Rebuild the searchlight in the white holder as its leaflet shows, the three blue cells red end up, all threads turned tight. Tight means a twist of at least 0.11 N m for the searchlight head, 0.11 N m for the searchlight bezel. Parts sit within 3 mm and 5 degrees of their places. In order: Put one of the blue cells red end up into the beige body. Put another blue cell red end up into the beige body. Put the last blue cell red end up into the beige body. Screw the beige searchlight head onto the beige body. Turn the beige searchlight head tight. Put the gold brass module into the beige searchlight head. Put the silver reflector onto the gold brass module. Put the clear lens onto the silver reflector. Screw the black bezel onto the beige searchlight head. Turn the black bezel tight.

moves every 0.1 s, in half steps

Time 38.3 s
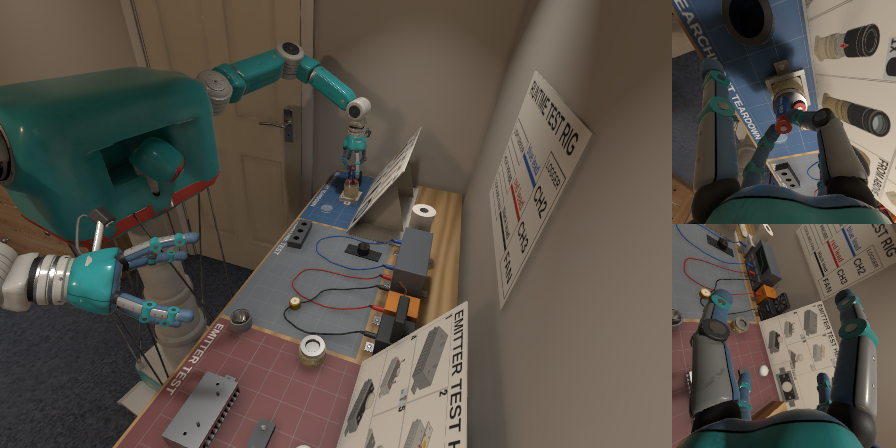C535 R450589336587534535541488409126t500427623i572500623m500572623r428500623e334581299 L528633533500600500599500516013t500513623i581500620m500486623r425500622e466550557

hold
hold
L500512502
L500526502
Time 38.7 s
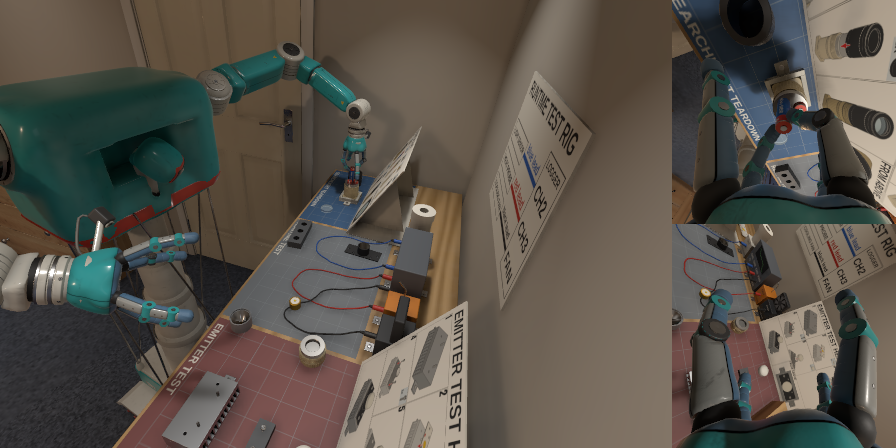C535 R450589336587534535541488409126t500427623i572500623m500572623r428500623e334581299 L528635533500600500599500516013t500513623i581500620m500486623r425500622e467550557

L498536500
L498536500
L498532500e512508490
L498524502t500492496i503500498m500512494e510504492
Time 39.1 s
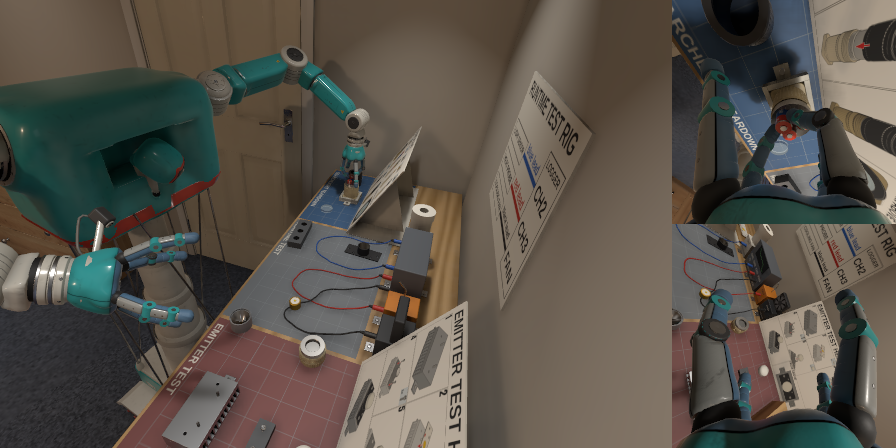C535 R450589336587534535541488409126t500427623i572500623m500572623r428500623e334581299 L527643533500600500599500516013t500513623i581500620m500486623r425500622e469553555

L500510500t500497499i501500499m500504498e505506497
Lt500501500i501500500m500499500
Lt500502500m500498500
Lt500504500m500497500
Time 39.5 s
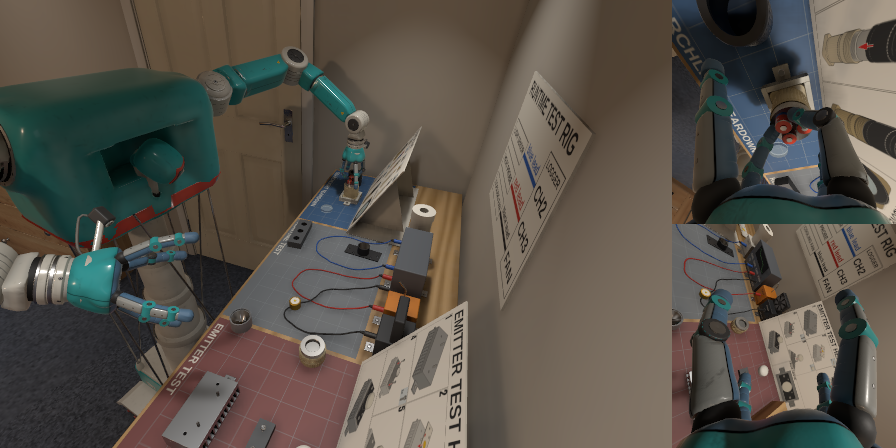C535 R450589336587534535541488409126t500427623i572500623m500572623r428500623e334581299 L527644533500600500599500516017t500515623i580500620m500484623r425500622e469554555

hold
Li503500498r496500498
hold
Li502500499
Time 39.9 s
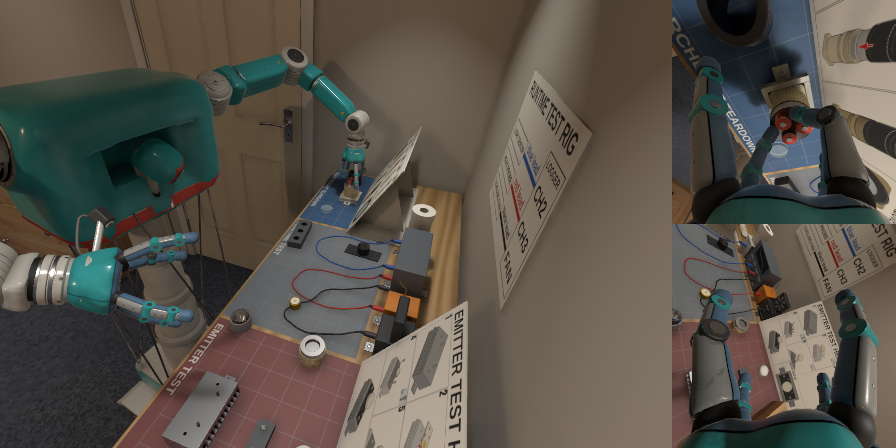C535 R450589336587534535541488409126t500427623i572500623m500572623r428500623e334581299 L527644533500600500599500516021t500517623i583500619m500482623r422500621e469554555

hold
hold
L498478500
L497458493500498500500
L491444467500494500500t500501500i506500496r492500495
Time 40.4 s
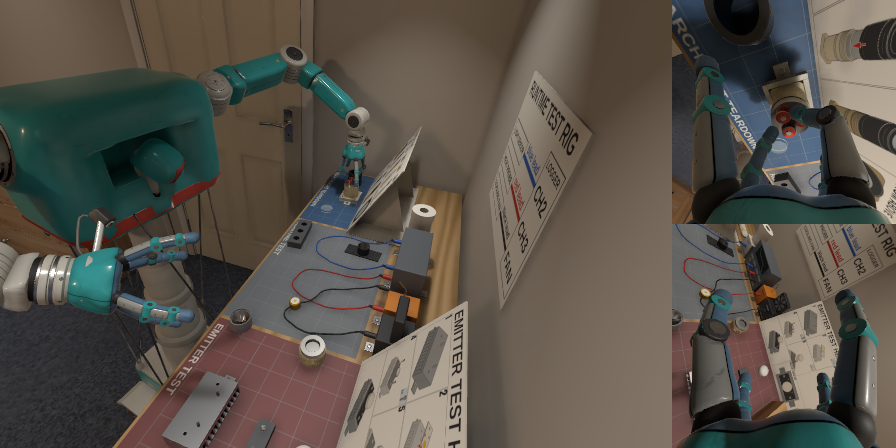C535 R450589336587534535541488409126t500427623i572500623m500572623r428500623e334581299 L527640533500600500599500517021t500517623i583500619m500482623r421500620e468552555

L484446439500490500500i508500494m500499500r489500493
L477468417500490500500i506500495r489500493
L474490402500488500500i508500493r491500494
L471502394500488500500r493500495
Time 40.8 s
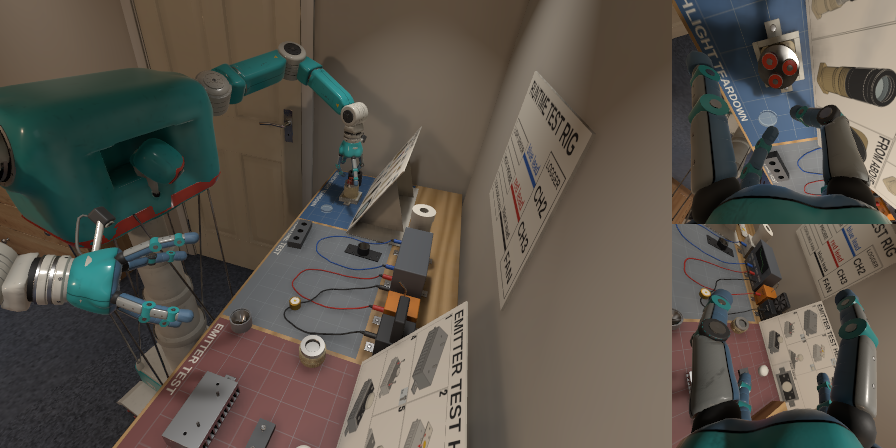C535 R450589336587534535541488409126t500427623i572500623m500572623r428500623e334581299 L523633516500600500597500525023t500518623i588500615m500482623r410500613e469550554

L471504394500488500500i508500493r494500495
L471504396500488500500i506500495
L471504396500488500500
L471502394500488500500i505500496e544522454
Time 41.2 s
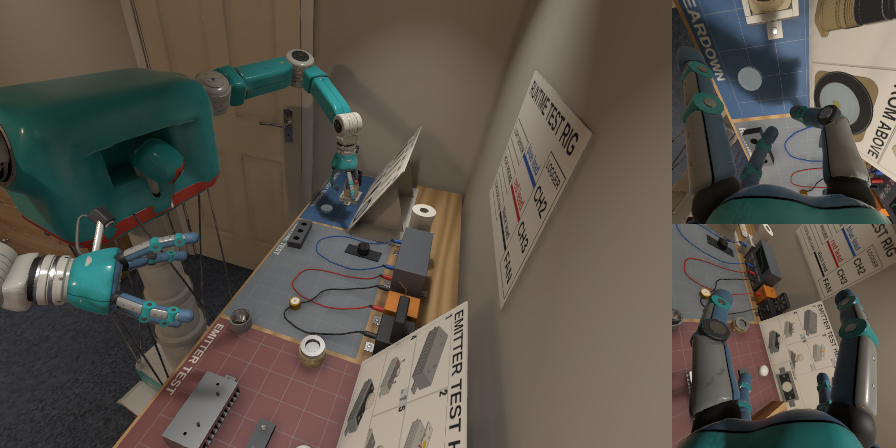C535 R450589336587534535541488409126t500427623i572500623m500572623r428500623e334581299 L516635493500600500594499533023t500518623i593500612m500481623r405500609e477555548

L471502394500488500500i503500497e546520446
L471504396500488500500i503500497e545522442
L469504395500488500500e544528436
L471502396500488500500i501500499e544528429
